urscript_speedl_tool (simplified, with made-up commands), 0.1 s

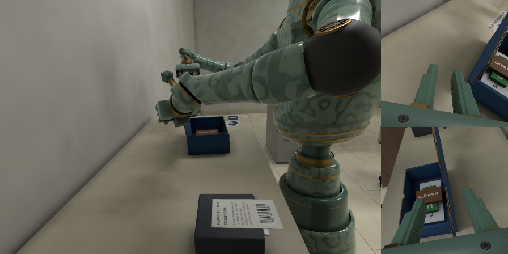R -22 117 1022, -4 50 -87, -100 -1 4, 51. L -75 185 672, -33 50 80, 93 1 38, 20. Base. Camera 349, -2 30 95, 100 7 0

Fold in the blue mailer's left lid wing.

right: speedl(in_tool([0.054, 0.000, 0.147, 0.00, 0.00, 0.00]), a=5)
right: rq_move(137)
left: speedl(in_tool([0.022, 0.024, 0.031, 0.00, 0.00, 0.00]), a=5)
left: rq_move(209)
set_base([0.000, 0.000, 0.00])
